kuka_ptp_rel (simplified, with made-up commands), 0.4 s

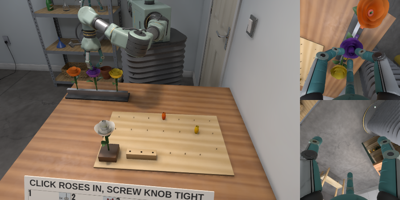R joints -1 136 7 108 -74 97 79, 349 -400 343, 0 0 -100, 0 100 0, 142, tips 0 -82 147, 71 41 147, -71 41 147. L joints 96 58 -78 115 -129 127 -47, 444 297 201, 7 1 -100, 50 -86 3, 30, tips 0 23 146, 20 -12 146, -20 -11 146. Torso joints 313. Base. Camera 492 1307 672, -28 -76 -58, -94 34 0

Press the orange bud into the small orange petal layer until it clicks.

L: PTP_REL {A1 3.63, A2 12.07, A3 -0.37, A4 5.16, A5 1.38, A6 3.81, A7 -3.77}
L: GRIP(30.5)
